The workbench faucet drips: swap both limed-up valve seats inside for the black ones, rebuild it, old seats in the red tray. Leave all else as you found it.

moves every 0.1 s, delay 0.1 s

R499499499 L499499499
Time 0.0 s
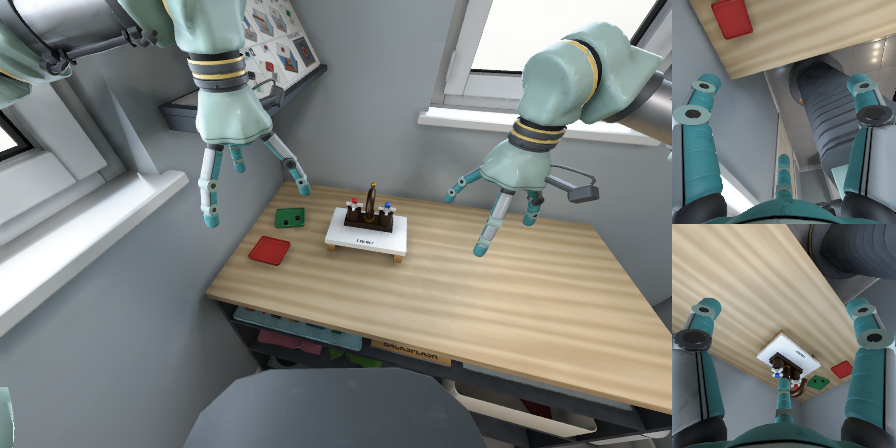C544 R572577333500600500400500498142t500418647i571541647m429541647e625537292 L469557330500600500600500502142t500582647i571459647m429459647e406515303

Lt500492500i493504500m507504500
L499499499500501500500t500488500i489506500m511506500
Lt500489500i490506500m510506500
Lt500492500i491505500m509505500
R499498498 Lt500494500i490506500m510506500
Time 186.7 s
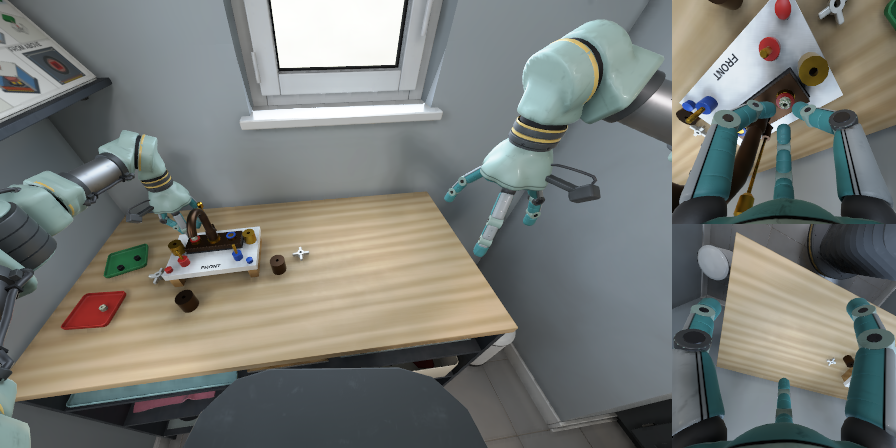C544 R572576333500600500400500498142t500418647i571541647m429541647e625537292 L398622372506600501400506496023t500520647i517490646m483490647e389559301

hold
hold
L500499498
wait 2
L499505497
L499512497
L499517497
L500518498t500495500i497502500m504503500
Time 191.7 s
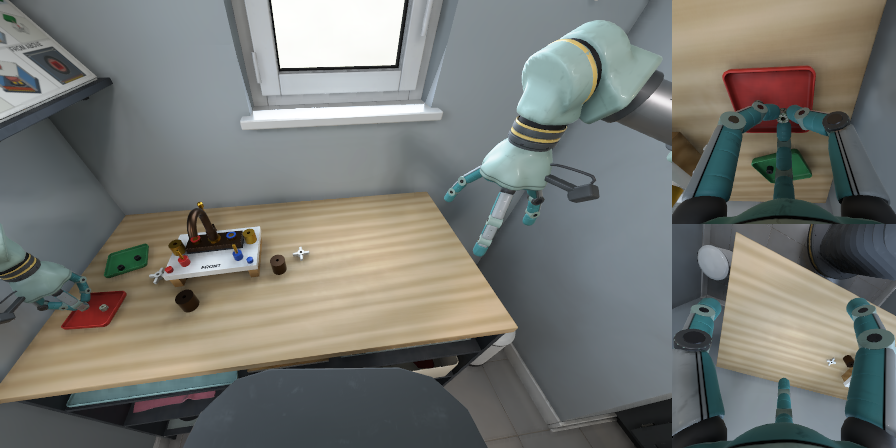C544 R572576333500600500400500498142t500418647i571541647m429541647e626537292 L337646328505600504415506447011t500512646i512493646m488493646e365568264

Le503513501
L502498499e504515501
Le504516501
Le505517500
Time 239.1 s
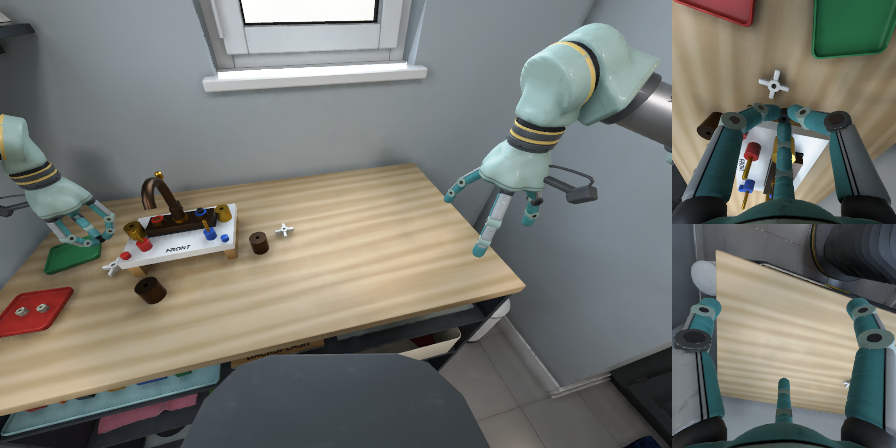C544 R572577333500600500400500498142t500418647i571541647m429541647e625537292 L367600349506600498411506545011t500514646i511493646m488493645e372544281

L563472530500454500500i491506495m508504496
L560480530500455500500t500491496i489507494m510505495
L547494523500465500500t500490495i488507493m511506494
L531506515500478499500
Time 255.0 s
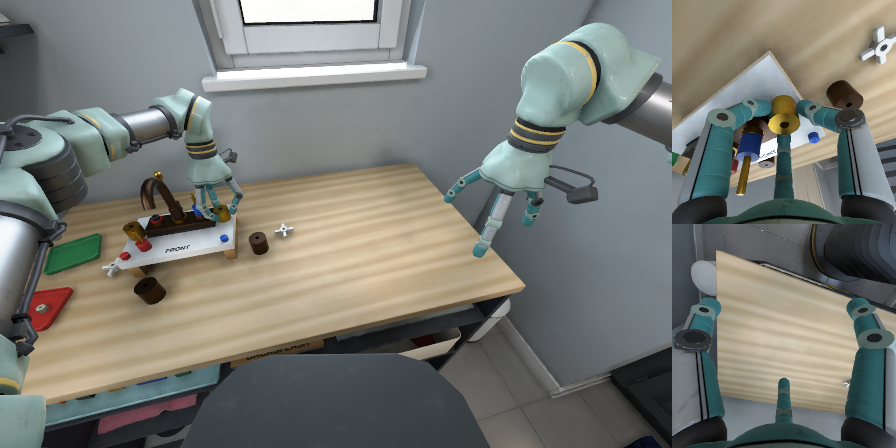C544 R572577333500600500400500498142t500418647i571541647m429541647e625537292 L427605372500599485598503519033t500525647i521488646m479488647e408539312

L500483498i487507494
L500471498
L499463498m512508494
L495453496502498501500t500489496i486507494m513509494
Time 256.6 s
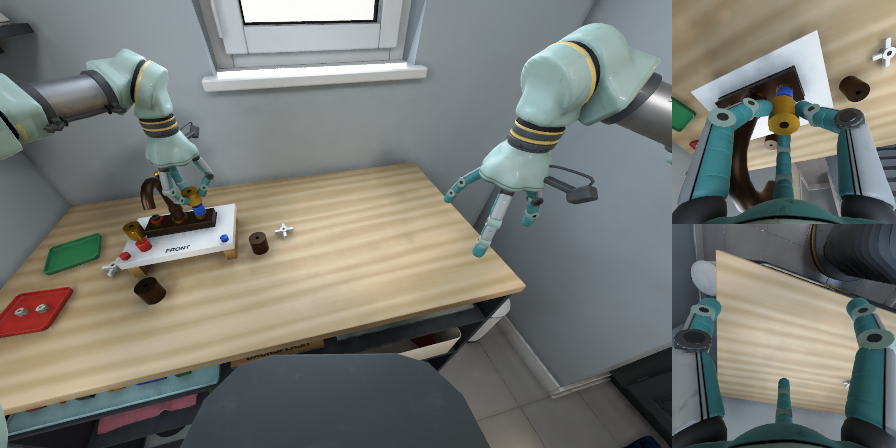C544 R572577333500600500400500498142t500418647i571541647m429541647e625537292 L415588367496600499593505538031t500523646i521488646m480488646e394529301

hold
hold
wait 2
L500499499499500499500
L500500500497500498500
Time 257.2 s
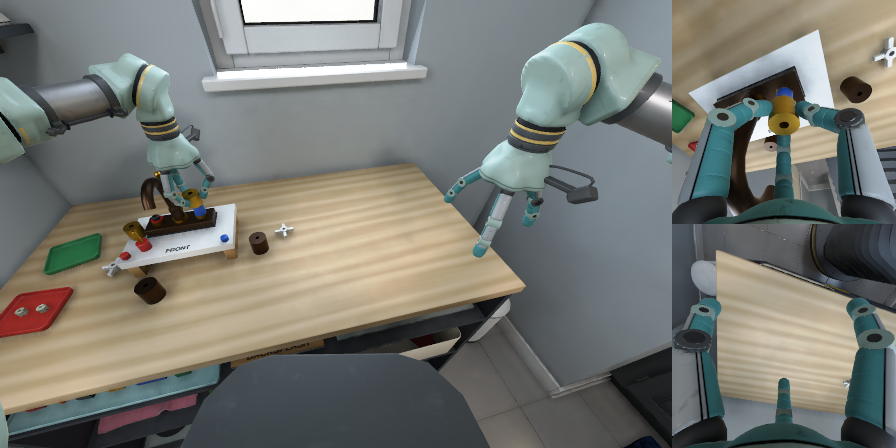C544 R572577333500600500400500498142t500418647i571541647m429541647e625537292 L415589367496600499593504538031t500523646i521488646m480488646e394529301

L500501501495500497500
L500503501
L500505500497500498500
L499506499498500499500
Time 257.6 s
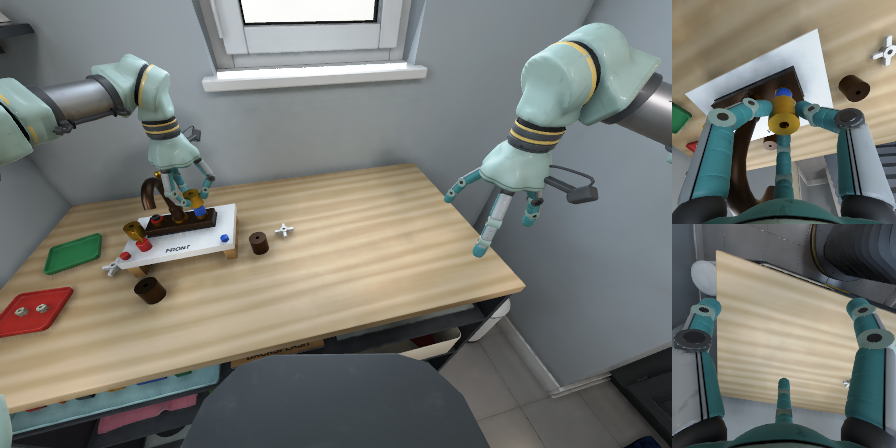C544 R572577333500600500400500498142t500418647i571541647m429541647e625537292 L415590368498600495593504537031t500523646i521488646m480488646e396530303

L500507499498500499500m513511493
L500498498500500500500
hold
hold
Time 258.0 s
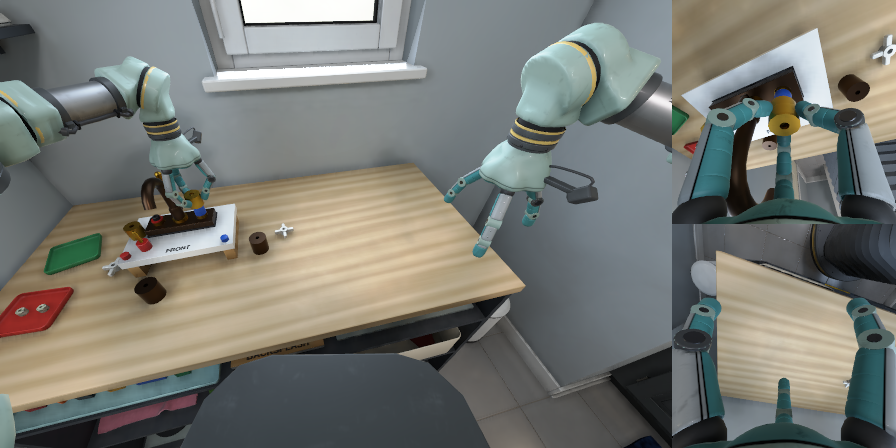C544 R572577333500600500400500498142t500418647i571541647m429541647e625537292 L415590368499600494593503537030t500523646i520488645m480489646e397530303

hold
hold
hold
L500499498
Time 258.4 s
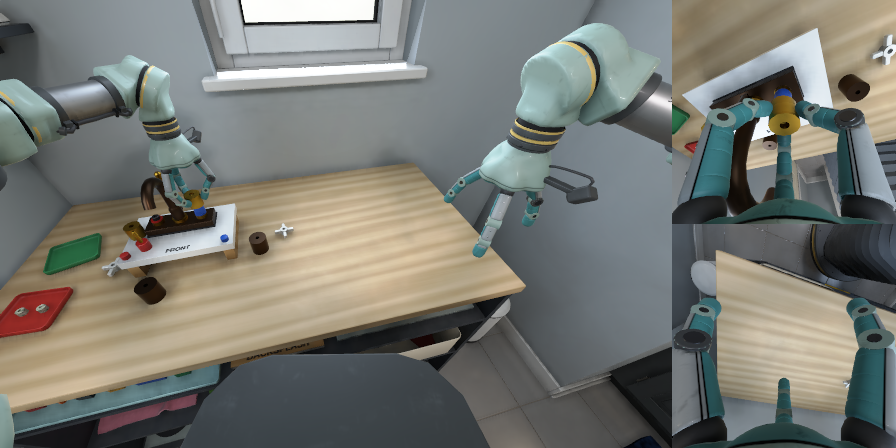C544 R572577333500600500400500498142t500418647i571541647m429541647e625537292 L415590368499600494593503537030t500523646i520488646m480489646e397530303

L500502499
L500504499
L500506498
L500508498
L500499499
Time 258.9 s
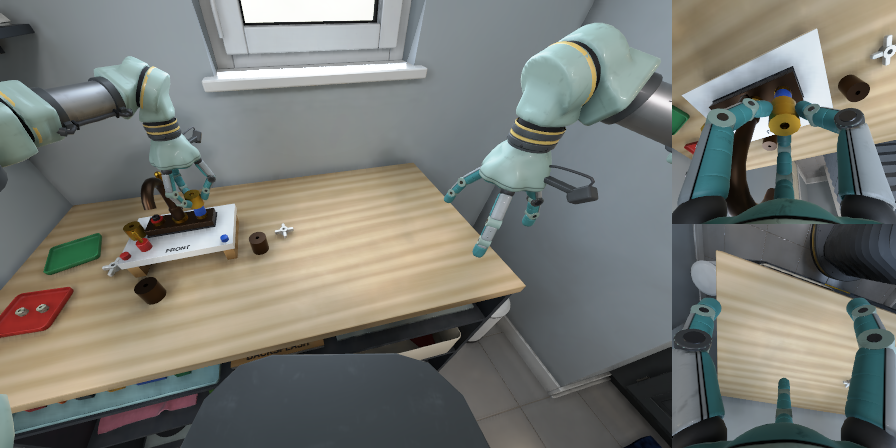C544 R572577333500600500400500498142t500418647i571541647m429541647e625537292 L415591368499600494593503537030t500523646i520488645m480489646e396530303

L500498499
hold
hold
L500499498
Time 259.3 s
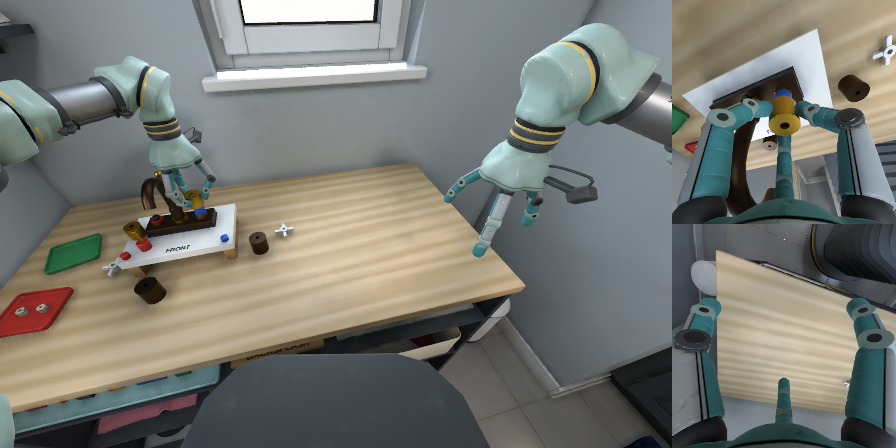C544 R572577333500600500400500498142t500418647i571541647m429541647e625537292 L415590368499600494593503538030t500523646i520488645m480489646e397530303

hold
hold
L500500498i487509493m514509493
hold
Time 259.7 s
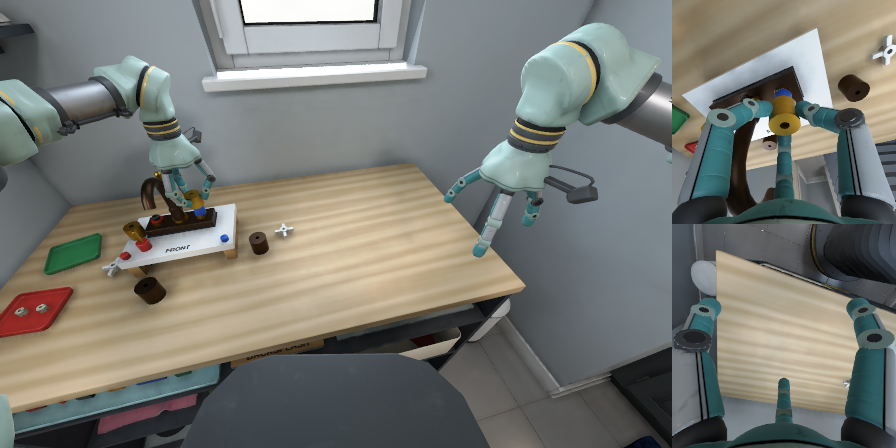C544 R572577333500600500400500498142t500418647i571541647m429541647e625537292 L415590368499600494593503537030t500523646i520488645m480489646e397530303

hold
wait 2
L499499499
L499498499
hold
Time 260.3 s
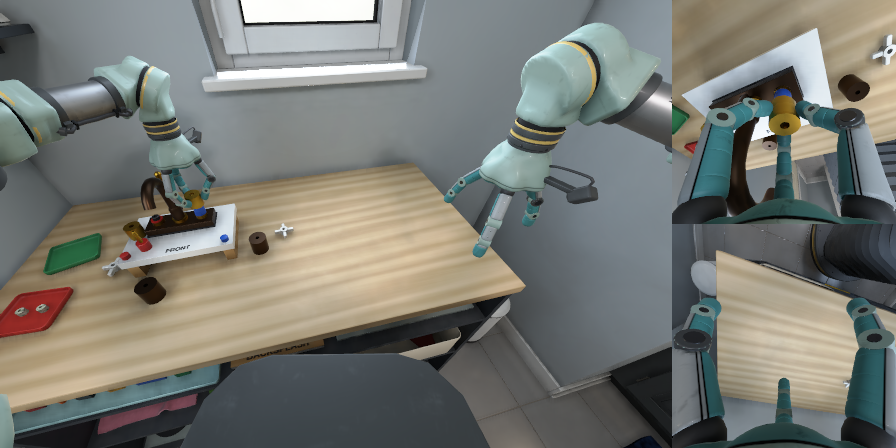C544 R572577333500600500400500498142t500418647i571541647m429541647e625537292 L415590368499600494593503537030t500523646i520489645m480489646e396530303

L501497499
hold
L502498499
L501499499
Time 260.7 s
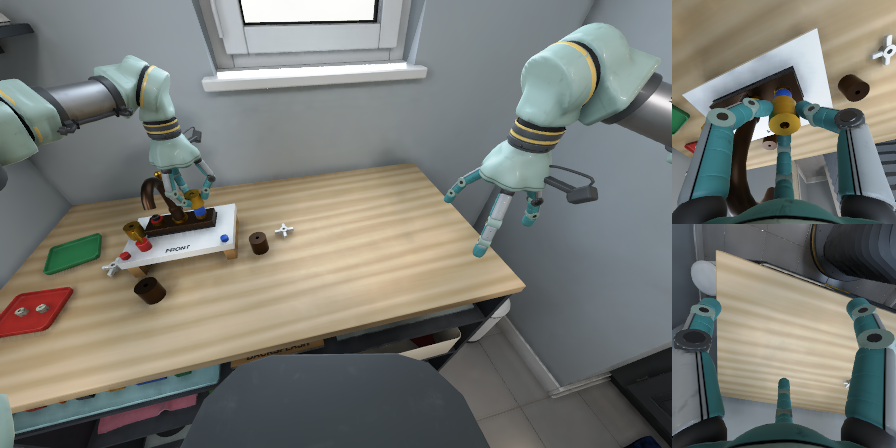C544 R572577333500600500400500498142t500418647i571541647m429541647e625537292 L415590368499600494593503537030t500523646i520489645m480489646e397530303

L501500499
L500501498
L500502498
hold
hold
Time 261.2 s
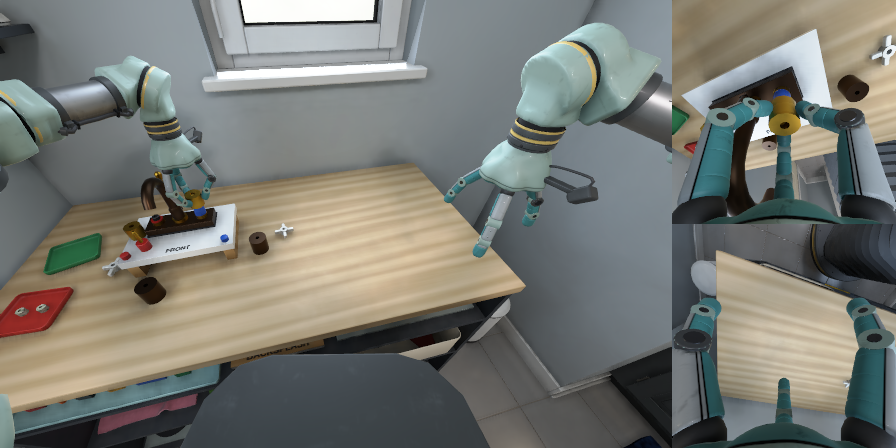C544 R572577333500600500400500498142t500418647i571541647m429541647e625537292 L415590368499600494593503537030t500523646i521489645m480489645e397530303

L500501499
L500499497
L499499497
hold
L498498497i486508494m512510494
hold
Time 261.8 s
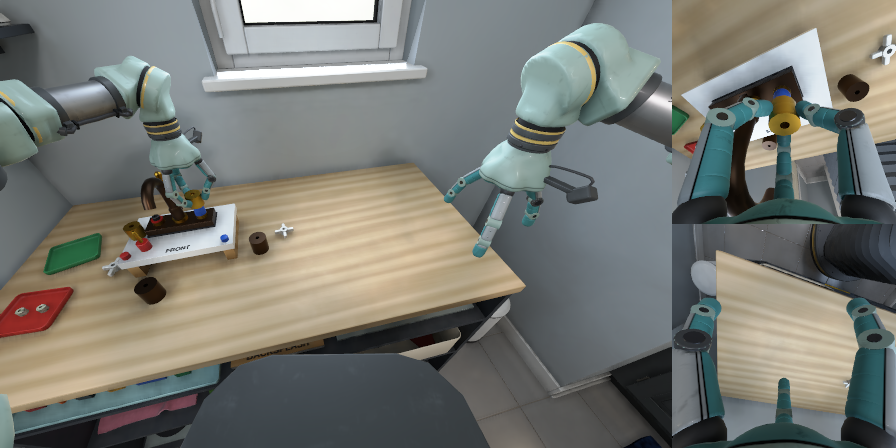C544 R572577333500600500400500498142t500418647i571541647m429541647e625537292 L415590368499600494593503537030t500523646i521489645m480489645e396530303

L498497498
L498497499
L498498500
L500499500
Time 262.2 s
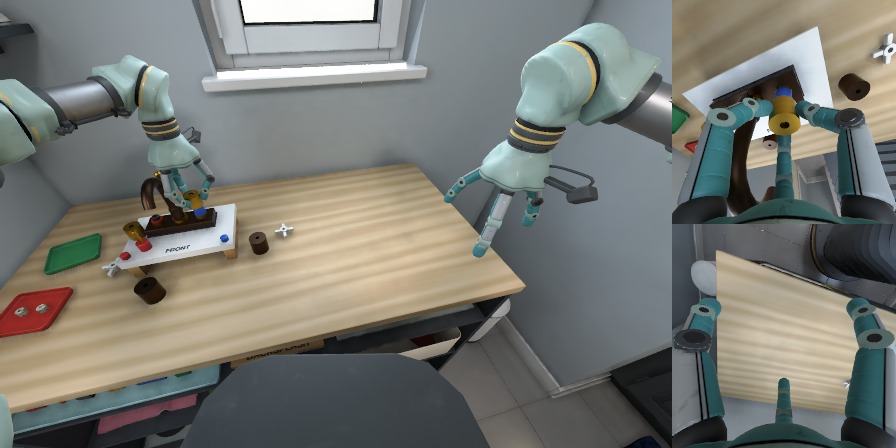C544 R572577333500600500400500498142t500418647i571541647m429541647e625537292 L415590368499600494593503538031t500523646i521489646m480489646e396530303

L501500500
L501501499
hold
L500502498
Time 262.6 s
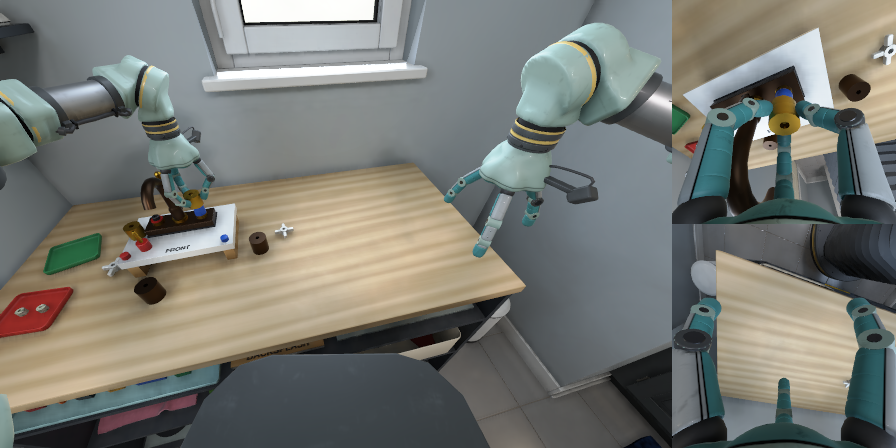C544 R572577333500600500400500498142t500418647i571541647m429541647e625537292 L415590368499600494593503537030t500523646i521489645m480489646e397530303

L500501498
hold
L500499500
hold
L501498500
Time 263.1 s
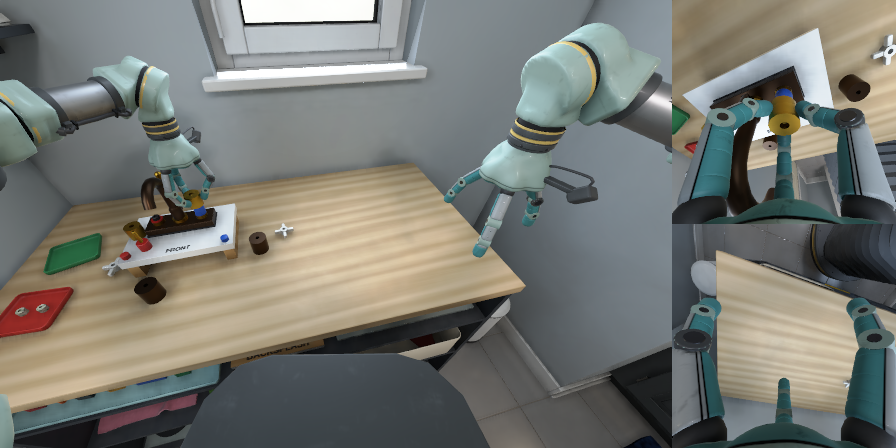C544 R572577333500600500400500498142t500418647i571541647m429541647e625537292 L415590368499600494593503537030t500523646i520489645m480489646e396530303

L502497500
L502498499
hold
L501497498
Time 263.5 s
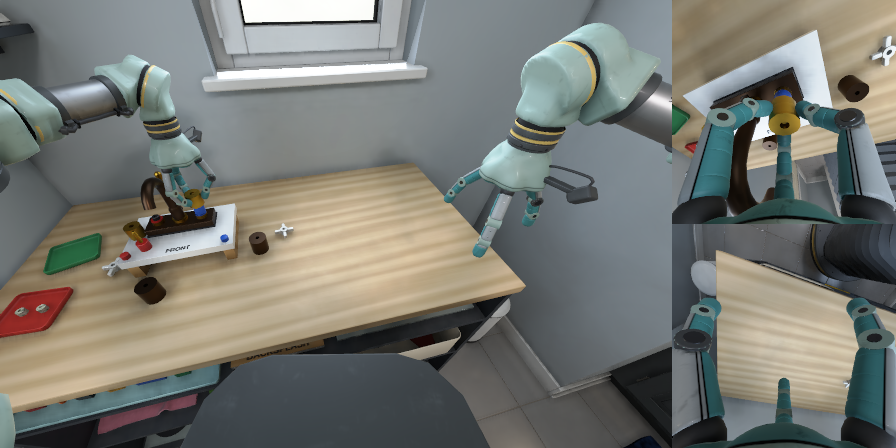C544 R572577333500600500400500498142t500418647i571541647m429541647e625537292 L415590368499600494593503537030t500523646i520489646m480489646e397530303

L501497498
L501498498
L501500498
hold
L500501499
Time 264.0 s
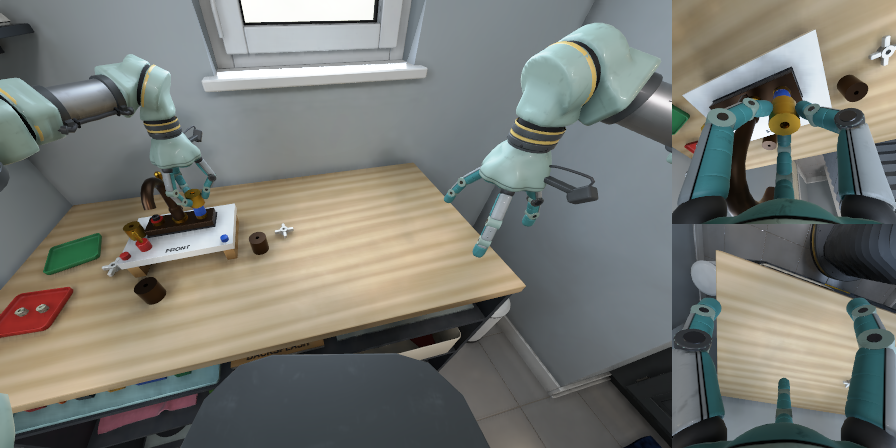C544 R572577333500600500400500498142t500418647i571541647m429541647e625537292 L416590368499600494593503537031t500523646i520489646m480489646e397530303

L500501499
L500502499
hold
L499501498
L500500498
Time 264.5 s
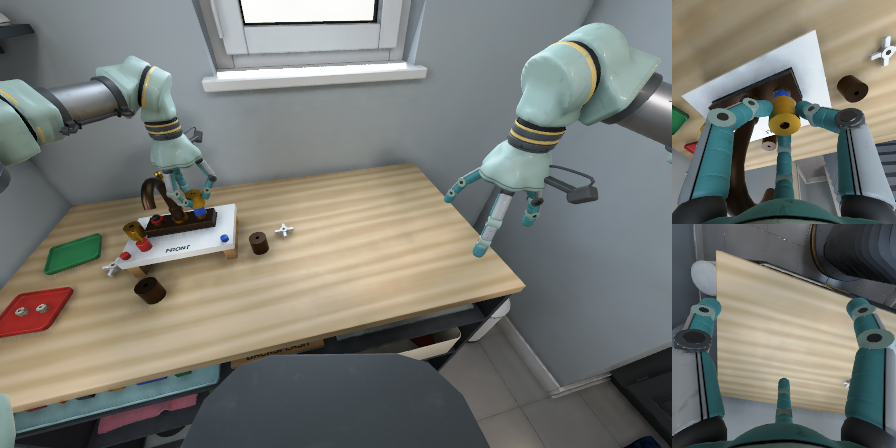C544 R572577333500600500400500498142t500418647i571541647m429541647e625537292 L416590368499600494593503537030t500523646i520489645m480489646e397530303

L500499498
L500499497
L500498496
hold
L500497496
L499497496
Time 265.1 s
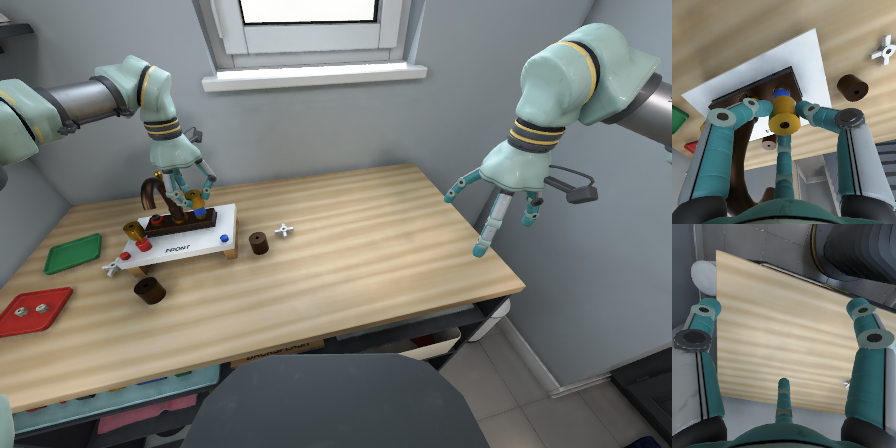C544 R572577333500600500400500498142t500418647i571541647m429541647e625537292 L416590368499600494593503537030t500523646i520489646m480489646e397530303

L499497497
L499498498
L500499499
L500500499
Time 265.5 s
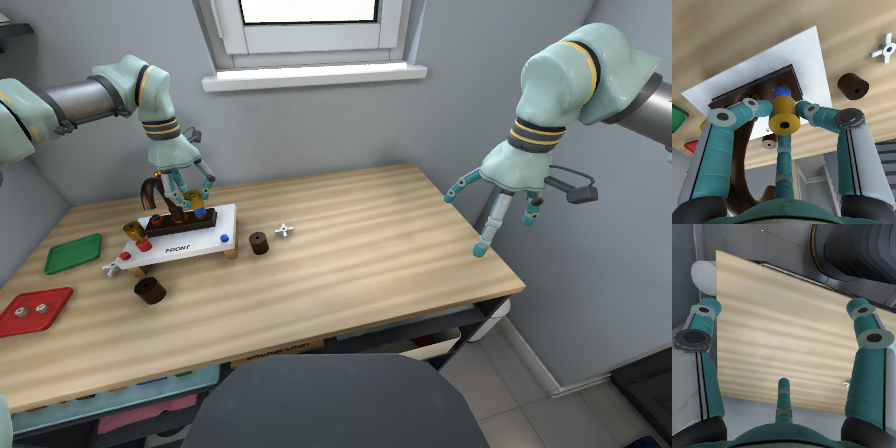C544 R572577333500600500400500498142t500418647i571541647m429541647e625537292 L415590367499600494593503537030t500523646i520489646m480489646e396530302

L500501499
L500502499
hold
L500502498
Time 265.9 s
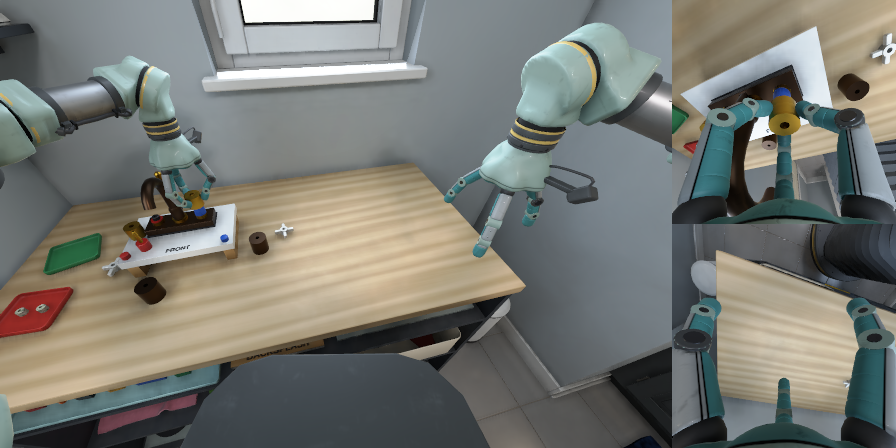C544 R572577333500600500400500498142t500418647i571541647m429541647e625537292 L415590367499600494593503537030t500523646i520489645m480489646e396530303

hold
L500500498
L499499498
L498499498
L498500499
hold
L499501499
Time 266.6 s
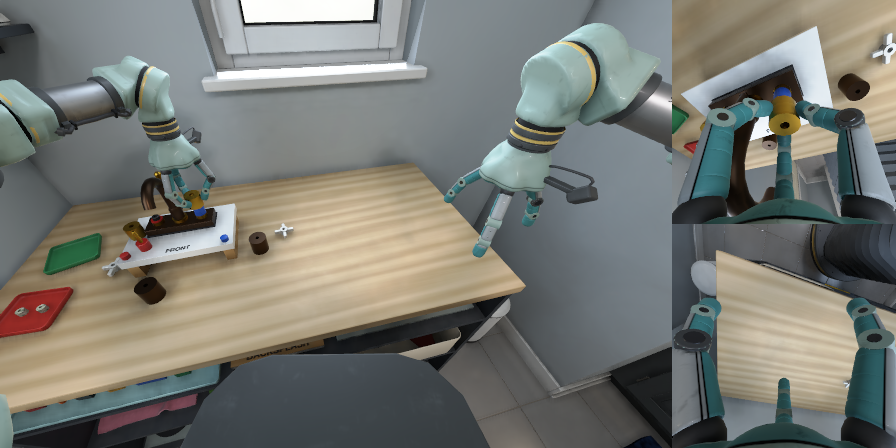C544 R572577333500600500400500498142t500418647i571541647m429541647e625537292 L415590367499600494593503537030t500523646i520489645m480489646e396530302

L500501498
L499500498
L498499498
L497499499
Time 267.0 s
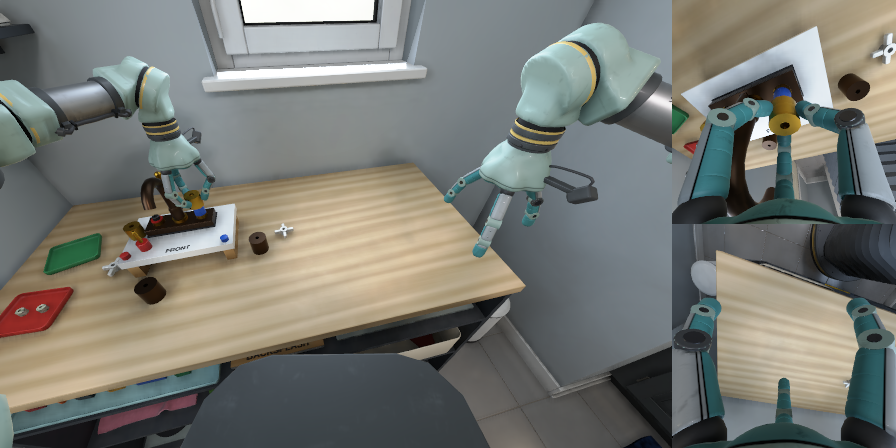C544 R572577333500600500400500498142t500418647i571541647m429541647e625537292 L415590367499600494593503537030t500523646i520489645m480489646e396530303

L497498500
hold
L499498499
L499497500
